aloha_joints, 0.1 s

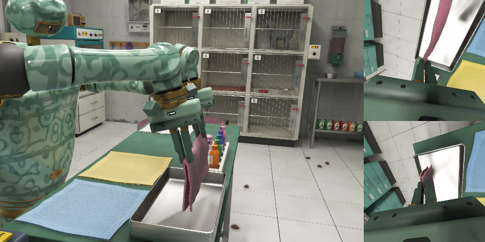R joints 120 31 -101 83 -115 95 -70, 631 -172 182, 28 2 -96, -96 -5 -28, 6. L joints 98 5 -64 71 110 -132 19, 622 24 182, 27 1 -96, -96 -6 -27, 4. Torso joints 237. Base. Camera 794 -823 430, -25 94 -24, 96 27 3
[1.703, 0.094, -1.115, 1.231, 1.915, -2.298, 0.324, 0.04, 2.099, 0.545, -1.769, 1.450, -2.009, 1.652, -1.224, 0.06, 0.237, 0.000, 0.000, 0.000]

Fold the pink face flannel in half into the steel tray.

[1.671, 0.056, -1.077, 1.132, 1.736, -2.200, 0.174, 0.00, 2.057, 0.504, -1.765, 1.355, -2.035, 1.581, -1.235, 0.07, 0.237, 0.000, 0.000, 0.000]
